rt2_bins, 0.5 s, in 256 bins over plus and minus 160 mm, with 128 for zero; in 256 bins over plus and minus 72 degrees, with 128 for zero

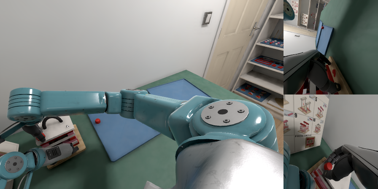R 592 -142 144, 0 0 -100, 99 -14 0, 27, tips 14 25 124, 24 68 125, 6 68 125. L 540 -167 23, 46 -22 -86, 40 92 -2, 45, tips 10 -5 124, 13 -88 125, 6 -43 73. Base. Head -59 37. Camera 118 -73 559, 41 -68 -60, -86 -52 0

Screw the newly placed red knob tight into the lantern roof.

0 128 128 127 128 129 227 181 128 128 128 128 128 128 128 128 128 128 128 128 128 128 128 134 128 128 128 128 128 128 128 128 128 128 128 128 128 128
